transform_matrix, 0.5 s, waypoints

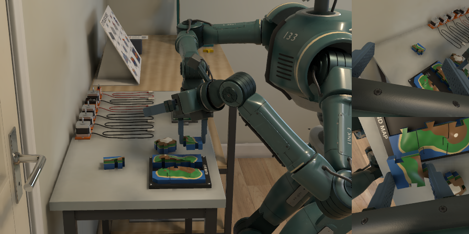R 367 12 68, 0 0 -100, 100 1 0, 51. L 448 237 246, 70 -60 -39, -68 -73 -10, 110. Base. Camera 481 1430 673, -4 -93 -35, -100 5 0
right matrix: -0.008 1.000 -0.002 0.367 1.000 0.008 -0.004 0.012 -0.004 -0.002 -1.000 0.068; gripper: 0.051
left matrix: 0.230 -0.680 0.696 0.448 -0.335 -0.727 -0.599 0.237 0.914 -0.096 -0.395 0.246; gripper: 0.110
base: 0.000 0.000 0.000

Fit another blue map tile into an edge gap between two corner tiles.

right gripper: 0.042
left matrix: 0.230 -0.680 0.697 0.448 -0.336 -0.727 -0.599 0.237 0.914 -0.096 -0.395 0.246
base: 0.000 0.055 0.000
